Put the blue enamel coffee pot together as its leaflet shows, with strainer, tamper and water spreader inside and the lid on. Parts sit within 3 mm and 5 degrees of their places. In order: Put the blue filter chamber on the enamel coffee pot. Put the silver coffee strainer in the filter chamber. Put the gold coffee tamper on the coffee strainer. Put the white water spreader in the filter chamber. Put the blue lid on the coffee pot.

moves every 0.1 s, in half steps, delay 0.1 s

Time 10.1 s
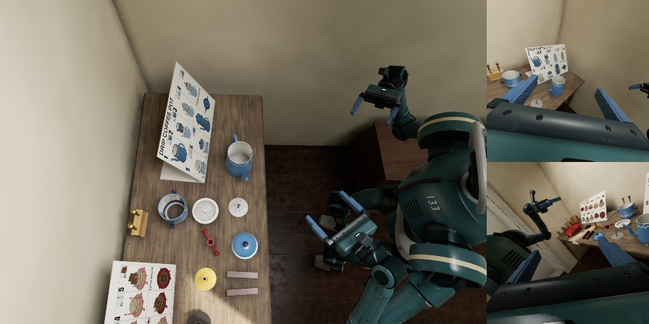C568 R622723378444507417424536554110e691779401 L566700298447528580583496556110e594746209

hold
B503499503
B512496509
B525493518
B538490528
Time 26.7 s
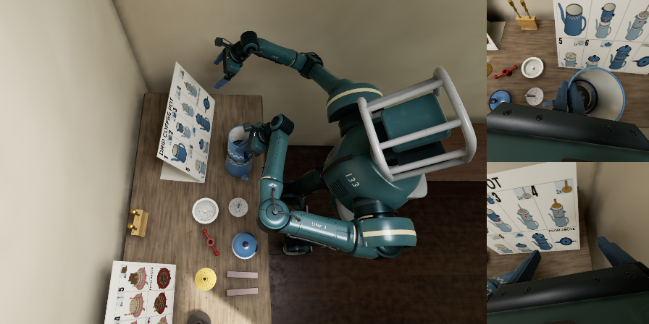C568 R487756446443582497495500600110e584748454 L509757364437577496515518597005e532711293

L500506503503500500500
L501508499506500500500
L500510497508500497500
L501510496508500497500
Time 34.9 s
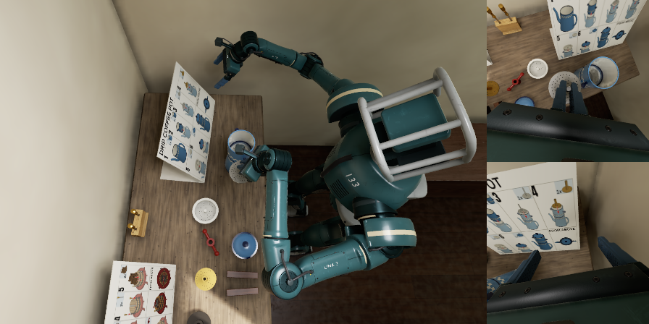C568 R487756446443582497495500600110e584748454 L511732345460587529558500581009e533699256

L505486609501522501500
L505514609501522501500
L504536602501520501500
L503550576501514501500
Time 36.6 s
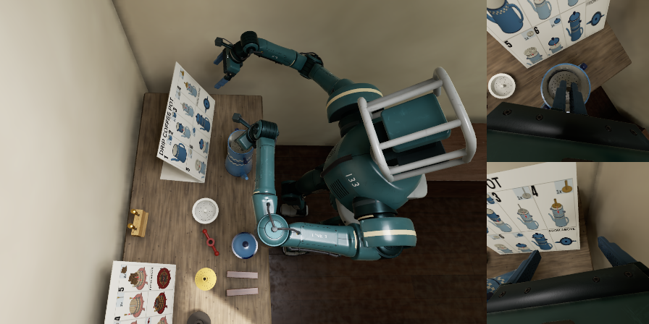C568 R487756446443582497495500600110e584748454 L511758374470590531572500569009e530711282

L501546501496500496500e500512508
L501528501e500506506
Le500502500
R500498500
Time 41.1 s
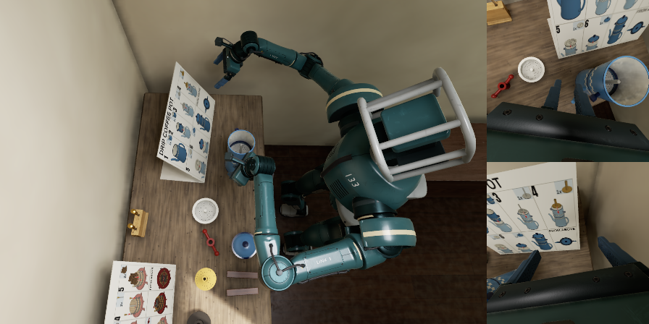C568 R487756446443582497495500600110e584748454 L503759341460588525552500585026e532711252

L471528396499476496500e531508426
L474530396499476496500
L472530394497476497500
L472528394497476497503
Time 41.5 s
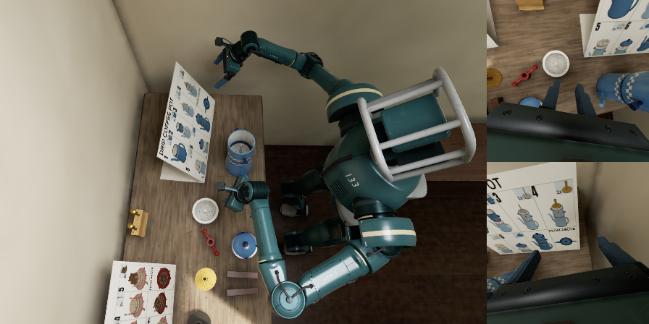C568 R487756446443582497495500600110e584748454 L497765318459589517536499593030e539713237

L472528394497476497500
L472530394500476497500
L472528397500476497500e542502449
L474528396499476496504
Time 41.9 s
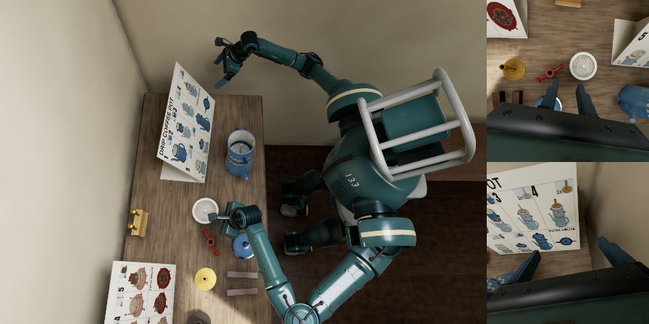C568 R487756446443582497495500600110e584748454 L491772294458590508518499598033e550716222

L474528396497476497500
L474532396499476499500
L474536398500476497500
L474538401500476497503
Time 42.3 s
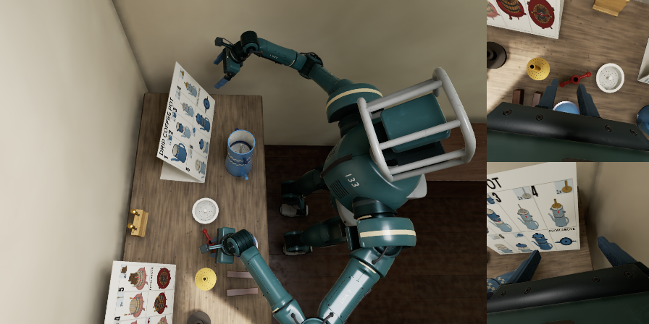C568 R487756446443582497495500600110e584748454 L486778272459591500500500600037e557718215

L477550404500476497500
L480556412500478497500
L484556434499484499500e506512497
L488548455499488499500
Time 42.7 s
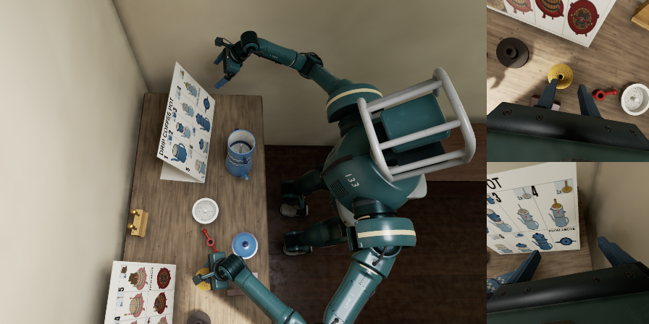C568 R488756446443582497495500600110e584748454 L482787254462592495486500599040e561721212

L494528480
L500510494
hold
hold
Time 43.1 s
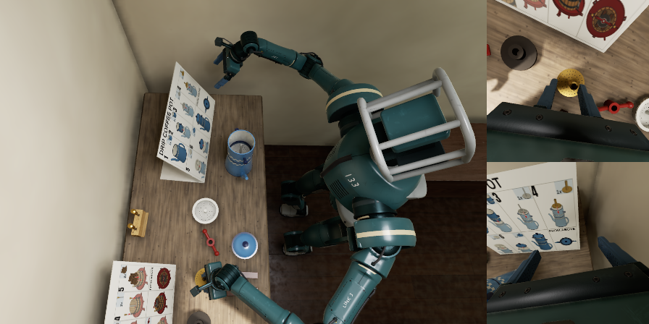C568 R487756446443582497495500600110e584748454 L480794248463593492481500598040e561722212

hold
L493514513
L486530523
L489542520
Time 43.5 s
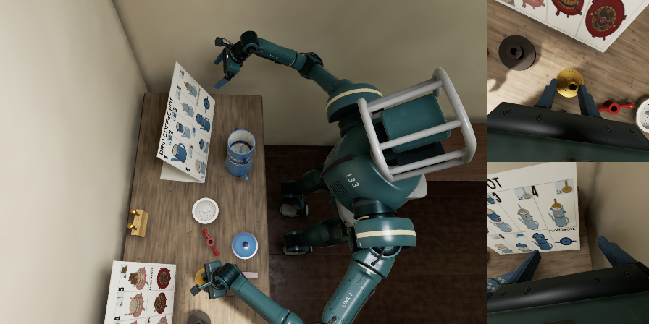C568 R488756446443582497495500600110e584748454 L479797251463593492481500598040e558724214

L496542507
L501530501
hold
hold
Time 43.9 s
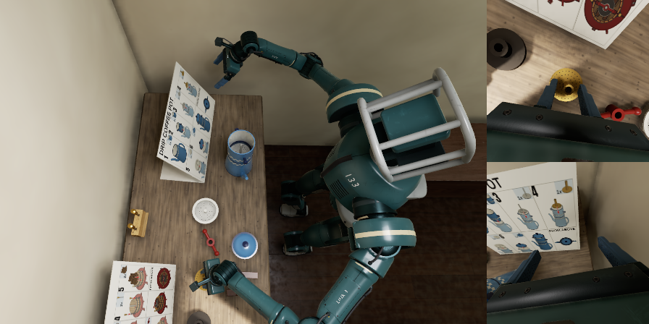C568 R487756446443582497495500600110e584748454 L478803252463593492481500598040e557727216

hold
hold
L500500500500500500460
hold
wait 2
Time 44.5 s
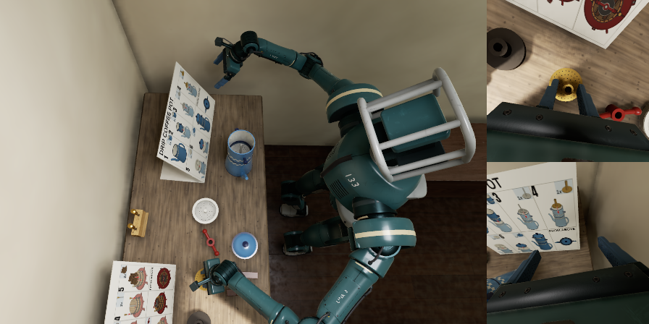C568 R487756446443582497495500600110e584748454 L478803252463593492481500598027e557727216

hold
hold
hold
hold
L500470503
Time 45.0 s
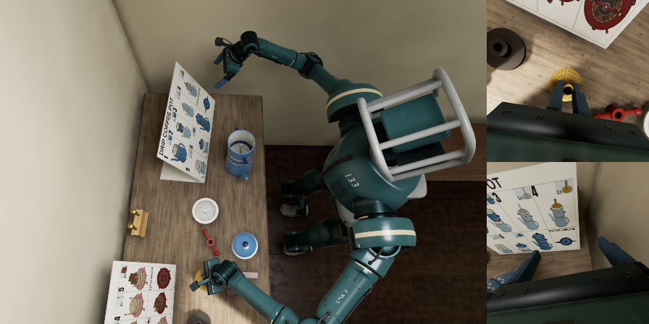C568 R487756446443582497495500600110e584748454 L478803252463593492481500598017e557727216

L501440510500502500500
L509422540501508501500
L519430569500516500500
L525438592500522500500e482476513
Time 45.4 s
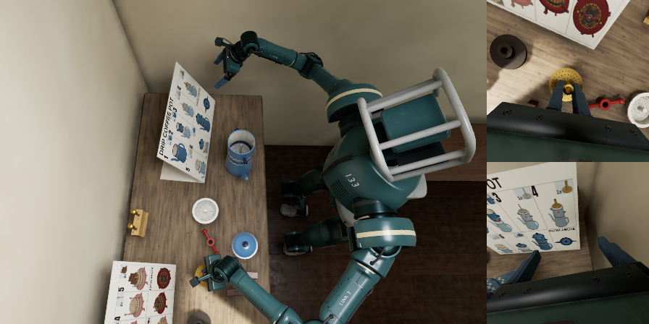C568 R488756446443582497495500600110e584748454 L480790259462592495486500599017e557722215

L526446599500522500500e475478520
L528450600500522500500e470478524
L526450602500524500500
L528450600501524499500
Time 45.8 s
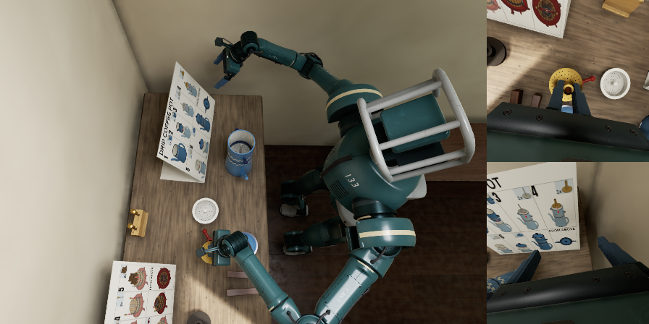C568 R488756446443582497495500600110e584749454 L486779280462592501503500600017e551718220

L528448600501524499500
L528450600500524500500
L528450603500524500500
L528450600500522500500
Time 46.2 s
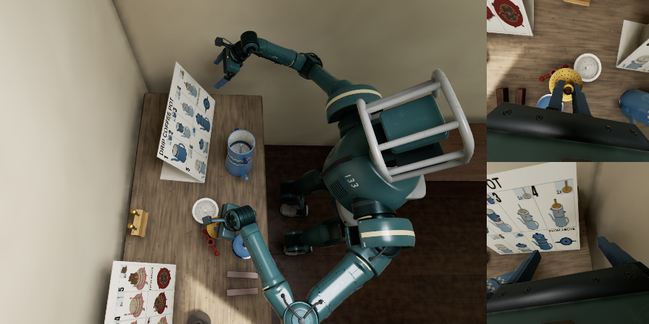C568 R487756446443582497495500600110e584749454 L492768302463592508520500598017e543714229

L528450600500522500500e464470560
L529448604500524500500
L529448602501524499500
L528452600501524499500
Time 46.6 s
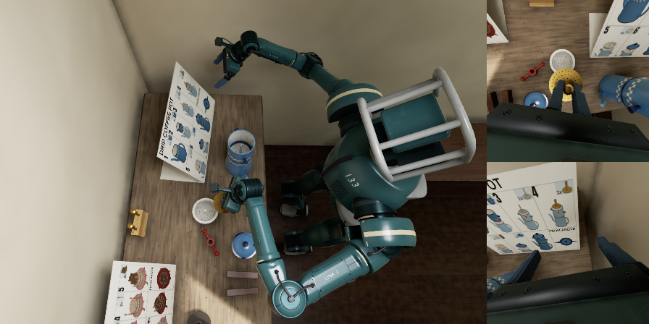C568 R487756446443582497495500600110e584748454 L498758323465593513536500593017e536708243

L528450600501524501500
L529448602501524501500
L529448602501524501500
L529450602500524500500
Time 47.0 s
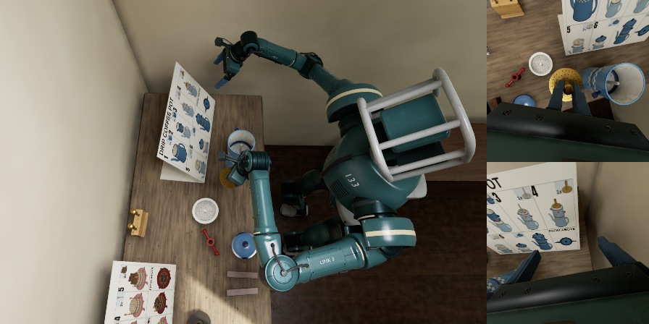C568 R487756446443582497495500600110e584748454 L503748341467592519550500587017e532704255

L529454602500524500500
L529464604501524499500
L530478603501526501500
L526504585501524501500
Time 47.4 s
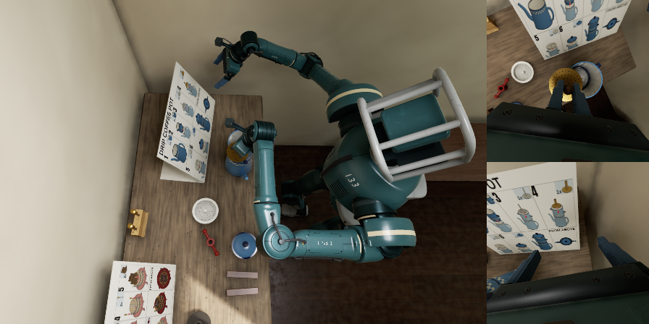C568 R487756446443582497495500600110e584748454 L509740363471593524564500577017e530700273

L517522559501518501500
L509522528
L503510508501504499500
hold
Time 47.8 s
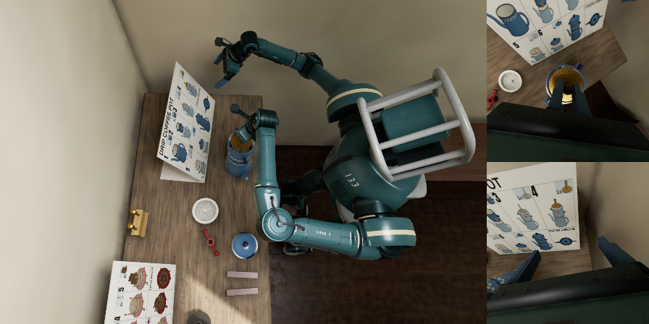C568 R487756446443582497495500600110e584748454 L512743374473592527572500569017e531701284

L499500499500500500500
hold
hold
L500516500
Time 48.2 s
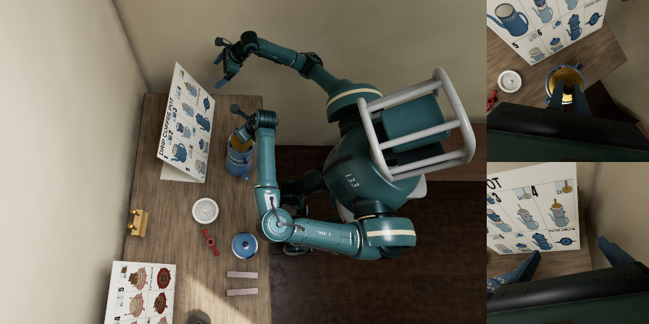C568 R487756446443582497495500600110e584748454 L512743373474593528572500569017e531701284

L500532500
L501540499
L500534497
L500520500
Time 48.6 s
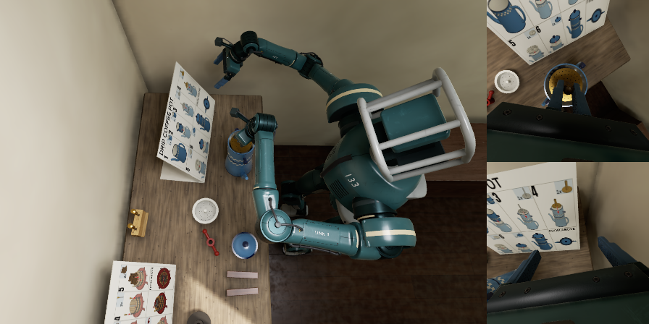C568 R487756446443582497495500600110e584748454 L512749373474593527572500569017e530704284

L500508500
hold
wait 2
L500504500
L500508500
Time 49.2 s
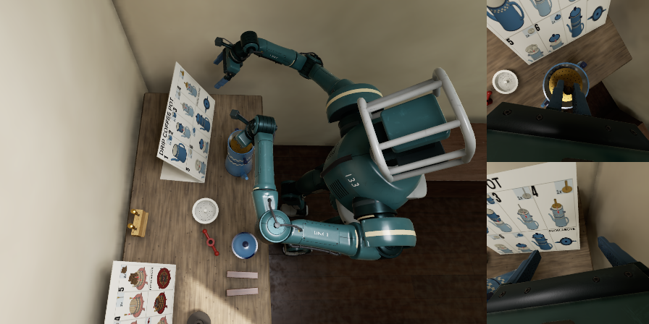C568 R487756446443582497495500600110e584748454 L512751373474593528572500569017e530705283

L500512500
L500510500
L500510500
L500512500
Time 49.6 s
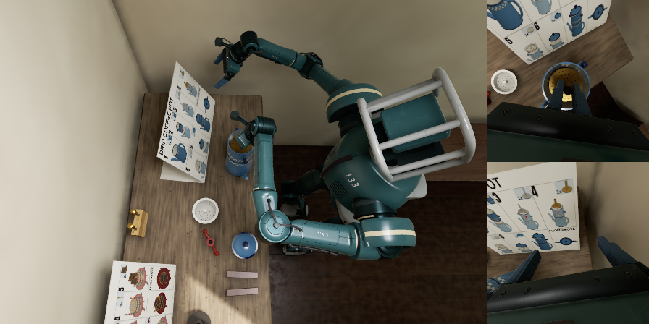C568 R487756446443582497495500600110e584748454 L512753373474593527572500569017e530707283

L500512500
L500510500
L500506500
hold
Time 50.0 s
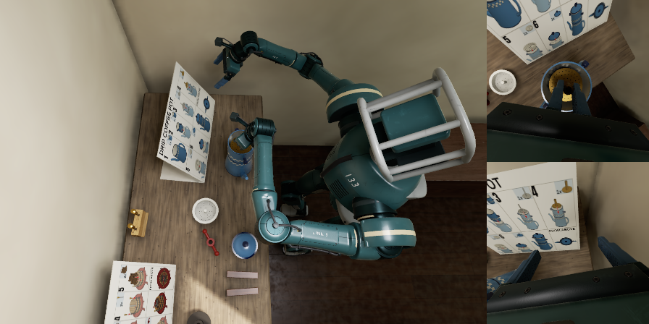C568 R487756446443582497495500600110e584748454 L512756373474593528572500569017e530708283

hold
hold
L501518499
L501536499
L500550500
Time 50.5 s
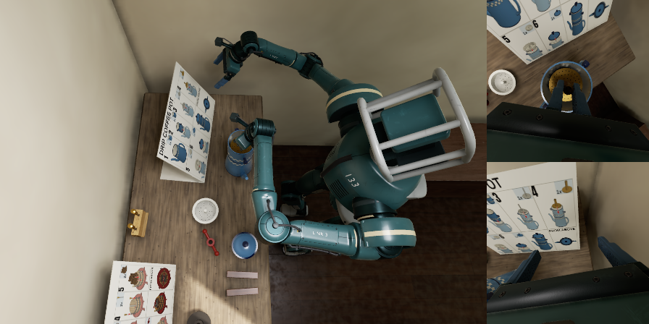C568 R488756446443582497495500600110e584748454 L512758373474593527572500569017e530710283

L500550500
L500544500
L500534500
L500526500
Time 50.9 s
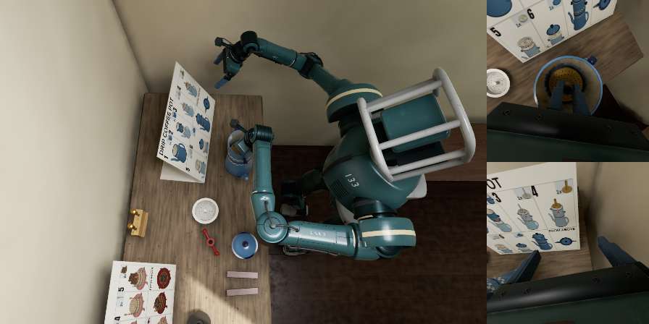C568 R487756446443582497495500600110e584748454 L512768373474593527572500569017e530714283

L500520500
L500512500
hold
hold
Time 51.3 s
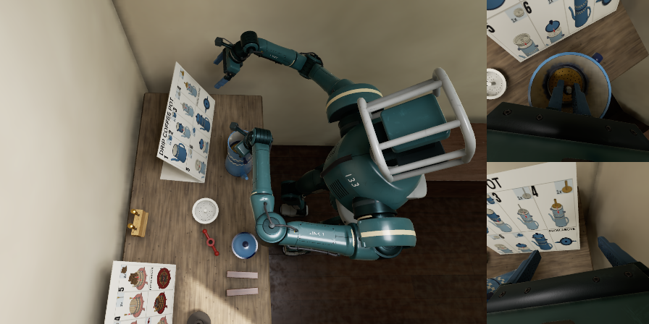C568 R488756446443582497495500600110e584748454 L512771373474593527572500569017e530716284

L501500499500500500511
hold
L500500500
hold
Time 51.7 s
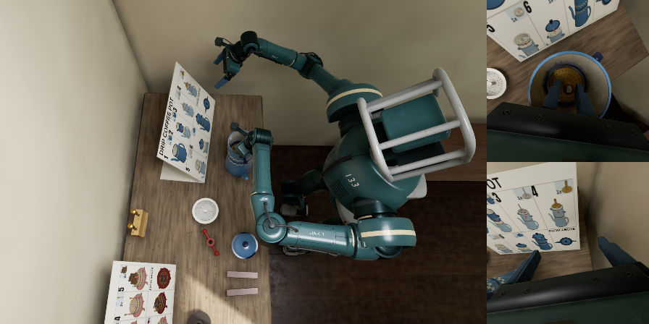C568 R487756446443582497495500600110e584748454 L512771373474593527572500569028e530716283

hold
hold
L500468500
L500436500
L497408497
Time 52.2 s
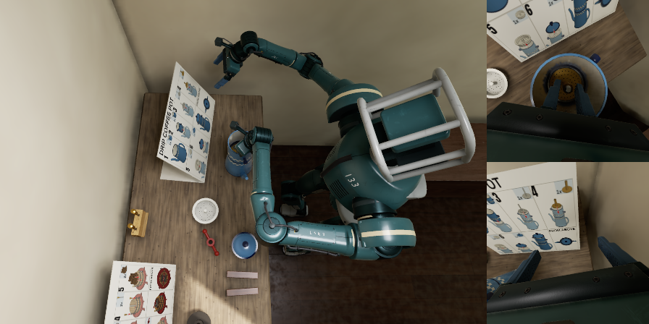C568 R487756446443582497495500600110e584748454 L512765373474592527572500569028e530712283

L493404490501496501503
L473434459504486504500
L454480427509474508500
L441518408510470510500e498506414
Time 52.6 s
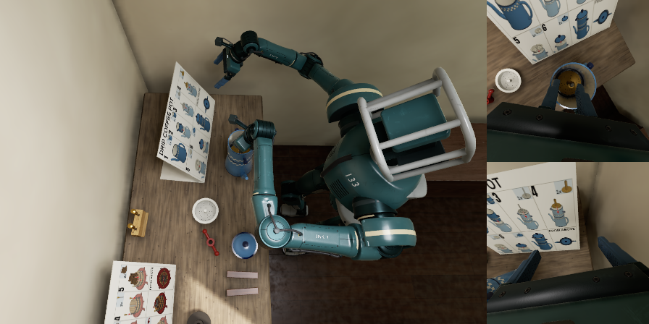C568 R488756447443582497495500600110e584748454 L507752365468591528565500576031e530706275

L440534404509470511500e504510411
L444546408506472511500e507522422
L447552411506474511503e509534428
L449562416504476510500e511534435
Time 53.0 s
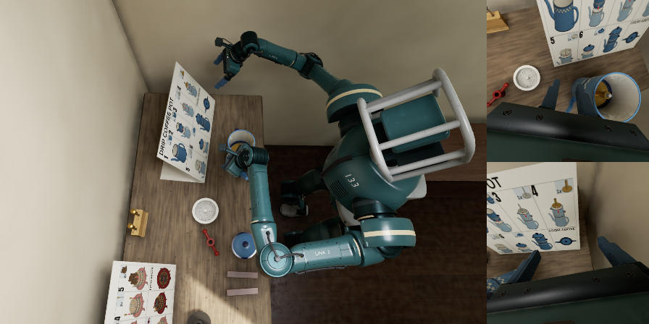C568 R487756447443582497495500600110e584748454 L495760346455586525549500587034e531710258

L453570420506480508500
L457576427504482507500
L459580431501484507500
L461586437500488506500
